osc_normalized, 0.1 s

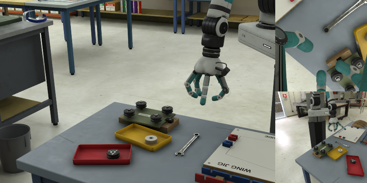R 423 182 138, 16 8 -98, 70 -71 6, 50, tips 0 -33 134, 113 -37 130, 19 27 134, -19 27 133, -113 -37 129. Base. Camera 965 1485 690, -21 -91 -35, -97 24 -4

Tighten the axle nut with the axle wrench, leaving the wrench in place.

[-0.004, -0.001, -0.002, 0.000, 0.000, 0.000, 0.36, 0.000, 0.000, 0.000, 0.000, 0.000, 0.000, 0.000, 0.000, 0.000, 0.000, 0.000, 0.000, 0.000, 0.000, 0.000, 0.000, 0.000, 0.000]
